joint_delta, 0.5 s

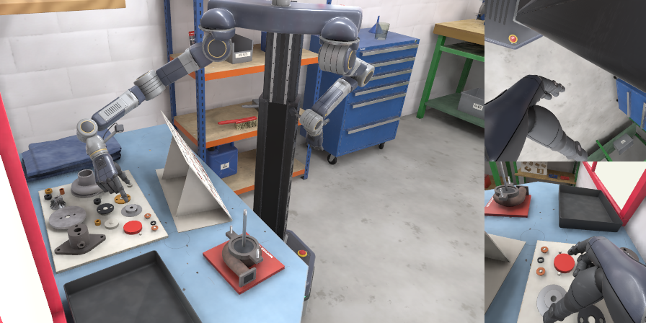R joints 71 58 -83 45 111 -73 -59, 472 -400 109, -19 43 -88, 88 48 4, 72, tips 15 -12 123, 15 105 124, 6 44 74, -10 40 66, -22 39 60. L joints -17 -63 -17 120 0 -103 0, -147 184 133, -91 39 -14, -2 29 96, 96, tips 15 12 123, 21 -106 124, 4 -106 125, -13 -107 122, -28 -104 102. Torso joints 656. Base. Camera 1426 254 869, -84 -22 -50, -27 96 3

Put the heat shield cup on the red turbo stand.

R485494467450519528453500t500500500i500500501m500500500r500500500l500500500 B500500500
